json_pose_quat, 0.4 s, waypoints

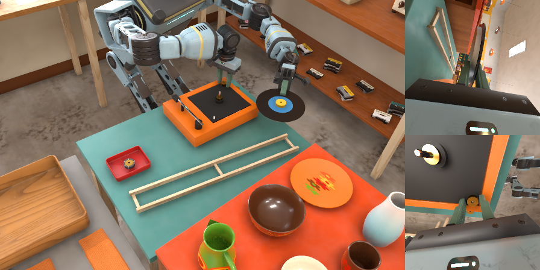R 515 -103 76, 0 0 -100, -100 -10 0, 31. L 764 -73 132, 43 -90 -1, 1 0 100, 13. Camera 1231 -1097 1030, -44 54 -72, 75 66 3
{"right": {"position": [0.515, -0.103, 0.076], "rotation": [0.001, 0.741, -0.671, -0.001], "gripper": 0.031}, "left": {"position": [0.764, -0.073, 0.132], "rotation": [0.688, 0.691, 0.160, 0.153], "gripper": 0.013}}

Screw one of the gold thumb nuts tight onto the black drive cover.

{"right": {"position": [0.515, -0.103, 0.077], "rotation": [-0.001, 0.929, -0.370, 0.000]}, "left": {"position": [0.764, -0.073, 0.134], "rotation": [0.692, 0.687, 0.159, 0.154], "gripper": 0.000}}
